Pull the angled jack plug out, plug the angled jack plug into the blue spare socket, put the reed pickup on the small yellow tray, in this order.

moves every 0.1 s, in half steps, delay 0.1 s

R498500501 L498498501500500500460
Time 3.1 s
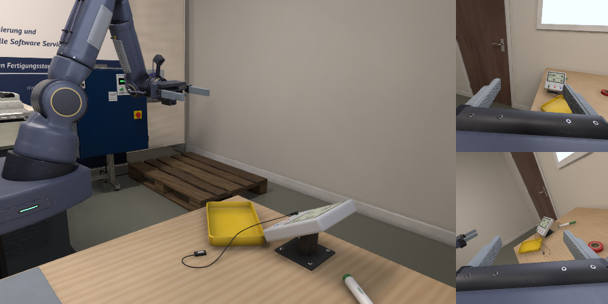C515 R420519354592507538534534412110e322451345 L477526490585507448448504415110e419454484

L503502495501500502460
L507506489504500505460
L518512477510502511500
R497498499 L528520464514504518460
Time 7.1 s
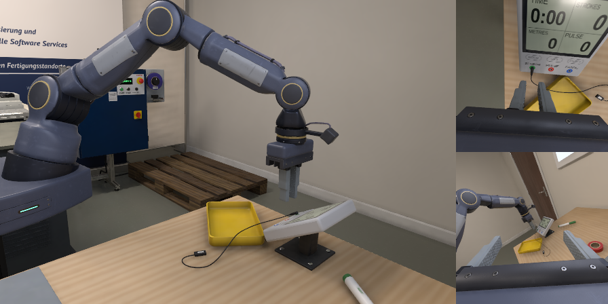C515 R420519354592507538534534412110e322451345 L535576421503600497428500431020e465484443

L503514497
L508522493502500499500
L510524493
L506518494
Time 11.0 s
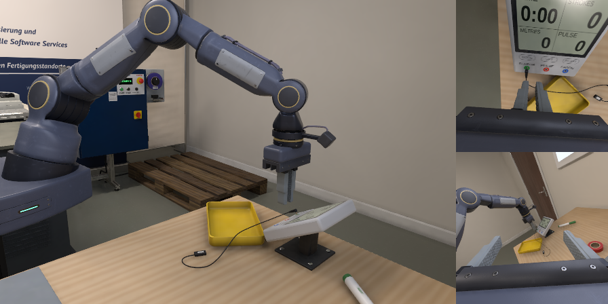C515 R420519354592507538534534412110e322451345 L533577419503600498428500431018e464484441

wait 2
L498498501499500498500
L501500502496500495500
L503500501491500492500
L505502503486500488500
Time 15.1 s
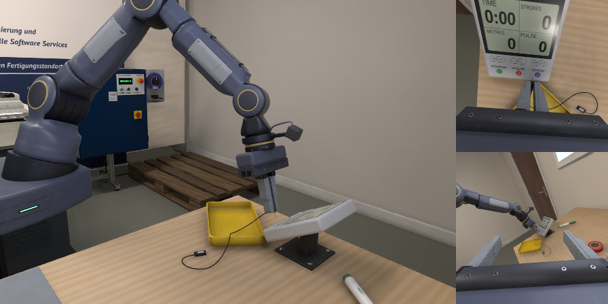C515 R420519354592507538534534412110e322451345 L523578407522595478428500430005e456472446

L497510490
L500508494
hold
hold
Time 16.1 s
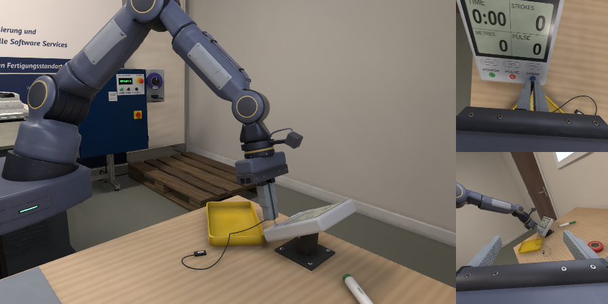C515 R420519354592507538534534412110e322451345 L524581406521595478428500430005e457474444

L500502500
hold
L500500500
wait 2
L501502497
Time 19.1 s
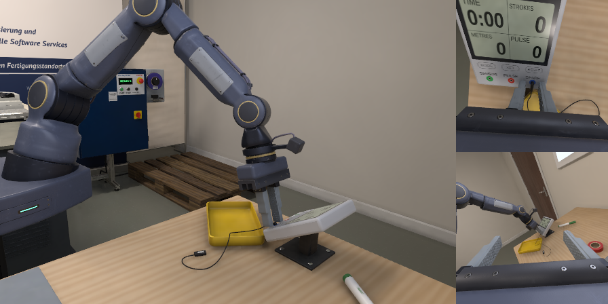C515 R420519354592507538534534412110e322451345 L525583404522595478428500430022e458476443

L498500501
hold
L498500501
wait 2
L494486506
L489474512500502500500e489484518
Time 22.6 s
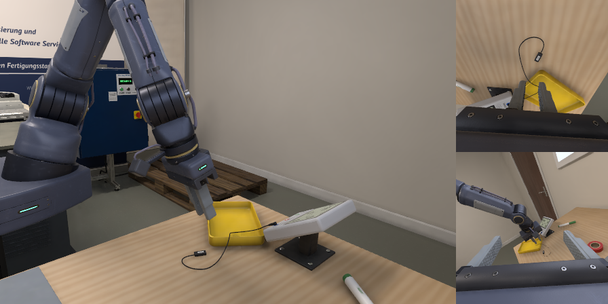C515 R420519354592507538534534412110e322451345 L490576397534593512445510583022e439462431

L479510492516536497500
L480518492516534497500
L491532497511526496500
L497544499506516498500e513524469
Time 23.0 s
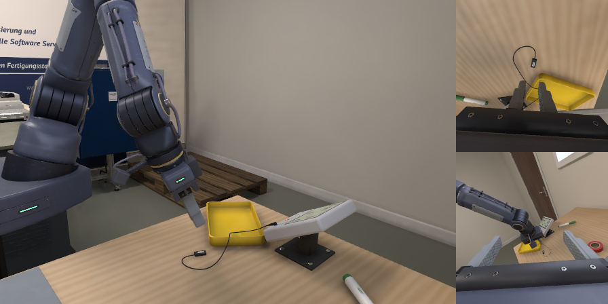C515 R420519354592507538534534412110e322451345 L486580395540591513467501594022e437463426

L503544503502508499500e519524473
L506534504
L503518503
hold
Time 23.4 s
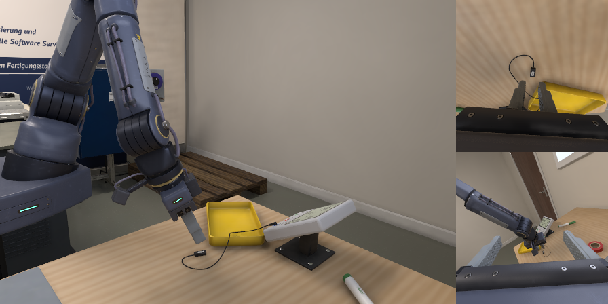C515 R420519354592507538534534412110e322451345 L487587396540591513470500595022e440467421

hold
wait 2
L501506502
L503516503
L505524503
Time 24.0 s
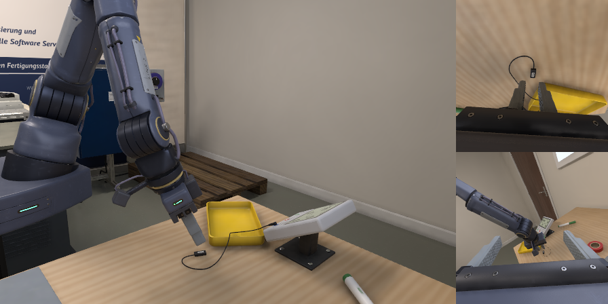C515 R420519354592507538534534412110e322451345 L487588396540591512470500595022e441468420

L505526503
L504522505
L503516503
L501512502
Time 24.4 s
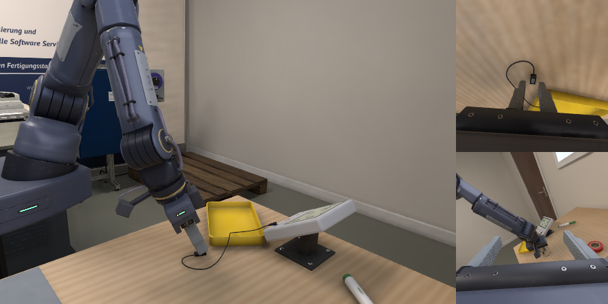C515 R420519354592507538534534412110e322451345 L489594396540591512470500595022e442471417

L501510502
L501506502
hold
hold
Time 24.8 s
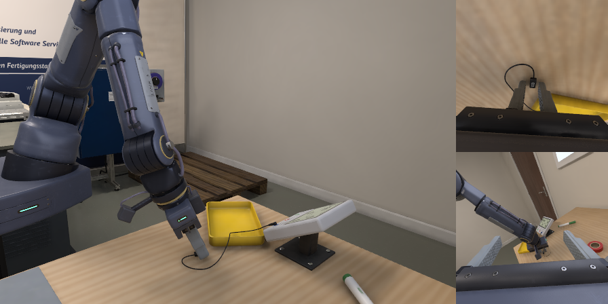C515 R420519354592507538534534412110e322451345 L489596396540591512470500595022e442472415

L499498503500500500478
hold
hold
hold
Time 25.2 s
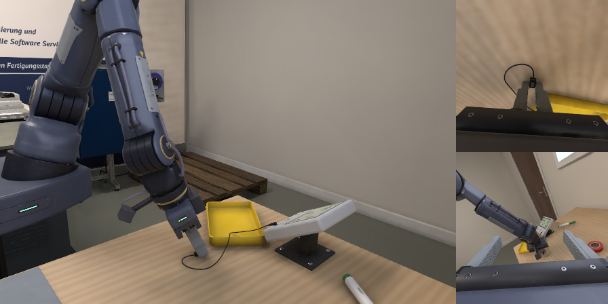C515 R420519354592507538534534412110e322451345 L489595396540591513470500595010e442472415

hold
hold
L498488501
L498472501
L499452503
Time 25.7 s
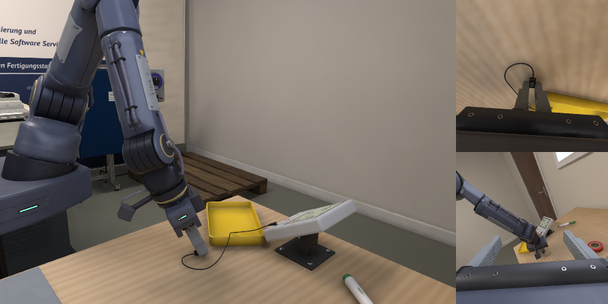C515 R420519354592507538534534412110e322451345 L489593396540591512470500595010e442470417

L503438510
L511436528
L520448550
L531468572
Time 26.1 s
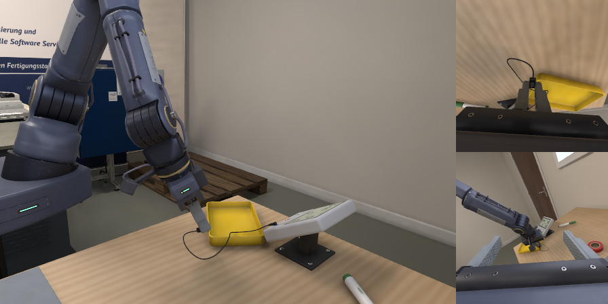C515 R420519354592507538534534412110e322451345 L491581401540591512470500595010e440463429

L540486590
L541498596
L539500597e515498554
L533504582e514502544
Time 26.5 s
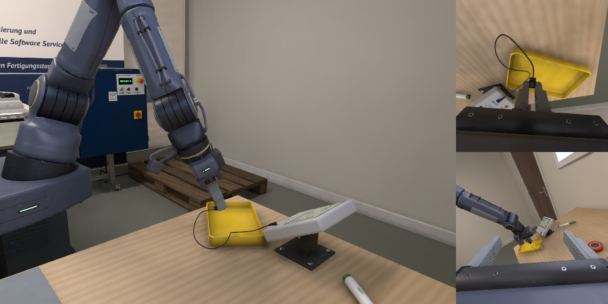C515 R420519354592507538534534412110e322451345 L500579421540591512470500595010e442461441

L528510567e515508527
L518524544e520514502
L510536526e522520483
L504538511e521522472
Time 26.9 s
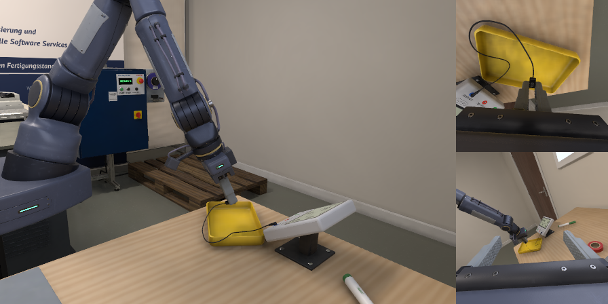C515 R420519354592507538534534412110e322451345 L504584431540591512470500595010e446464443

L499528504
L498514501
hold
hold
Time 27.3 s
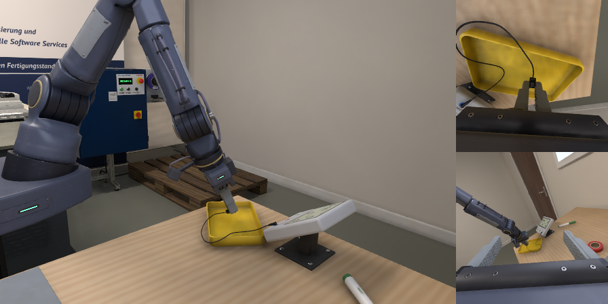C515 R420519354592507538534534412110e322451345 L504589431540591512470500595010e448466439

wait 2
L504504505
L509510510
L513516515
L516518516
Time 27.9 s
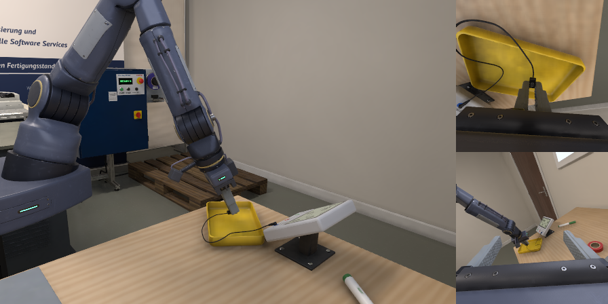C515 R420519354592507538534534412110e322451345 L506590432540591512470500595010e449467439

L513516513
L506512506
L501510502
L498508501
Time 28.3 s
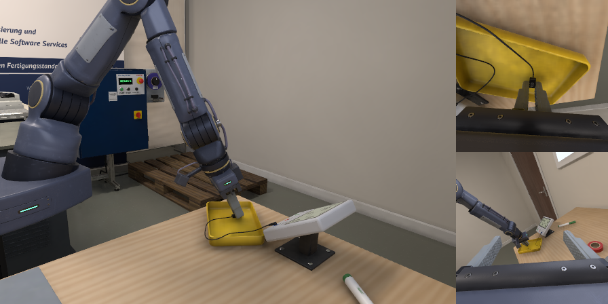C515 R420519354592507538534534412110e322451345 L508594434540591513470500595010e452470437

L498504501
hold
hold
L498500501500500500513
hold
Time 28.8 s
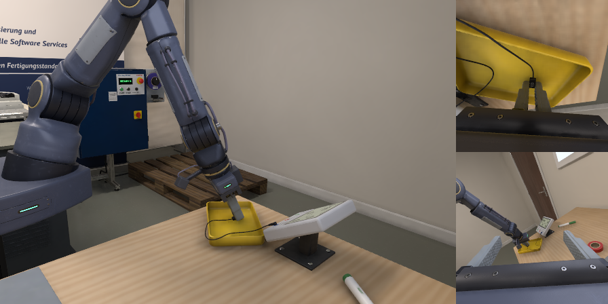C515 R420519354592507538534534412110e322451345 L508594434540591513470500595010e452471436

hold
hold
L499496503
L496488501
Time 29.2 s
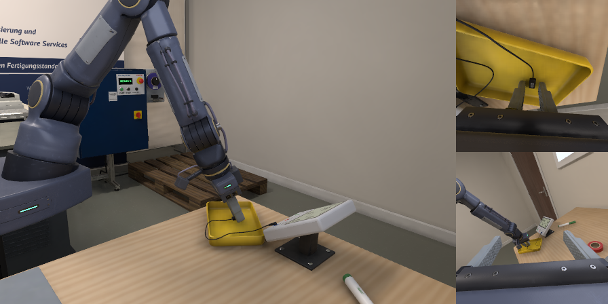C515 R420519354592507538534534412110e322451345 L508594434540591513470500595023e452471436

L494478500500500500527
L489460499
L486442496
L484428495
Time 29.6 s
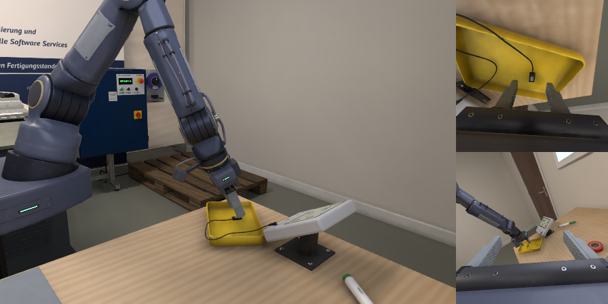C515 R420519354592507538534534412110e322451345 L506587434540591513470500595050e448465443

L484424495
L484428497
L484434497
L489452497
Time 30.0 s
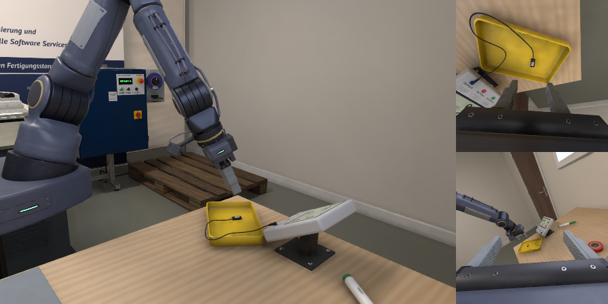C515 R420519354592507538534534412110e322451345 L503572433540591512470500595050e439457453

L493470498
L496484499
hold
hold
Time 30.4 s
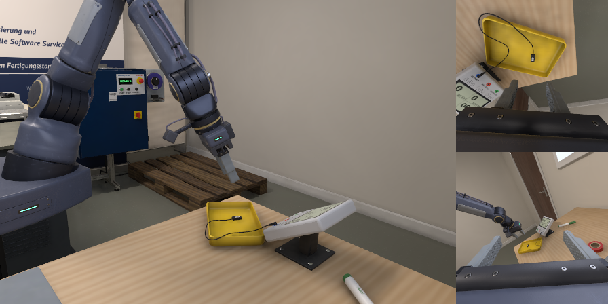C515 R420519354592507538534534412110e322451345 L502568432540591513470500595050e436456455

hold
hold
hold
hold
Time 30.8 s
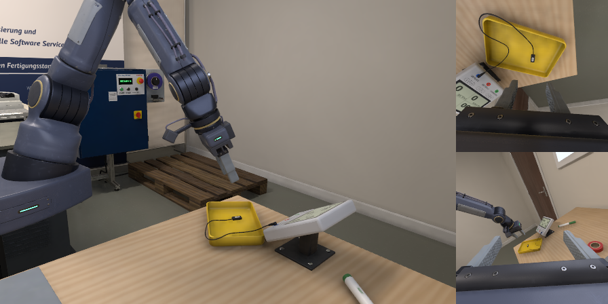C515 R420519354592507538534534412110e322451345 L502568432540591513470500595050e436456455

hold
hold
hold
hold
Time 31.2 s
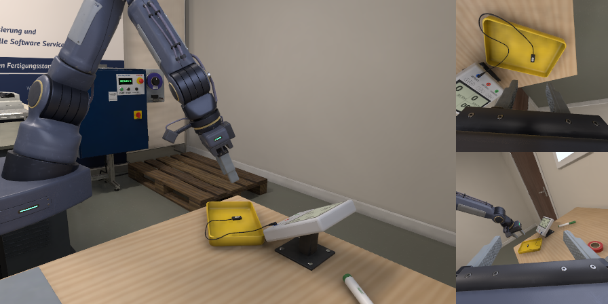C515 R420519354592507538534534412110e322451345 L502568432540591513470500595050e436456455

done
